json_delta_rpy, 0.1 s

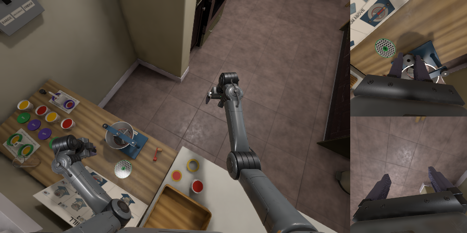R 608 -221 270, 0 0 -100, 0 100 0, 94. L 301 461 214, 0 0 -100, 94 35 0, 29. Base. Camera 216 2 1013, 36 2 -93, 4 -100 0

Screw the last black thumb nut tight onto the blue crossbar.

{"left": {"grip": 0.25}, "base": {"forward": -1.6, "left": -15.7, "turn_left": 1.1}}
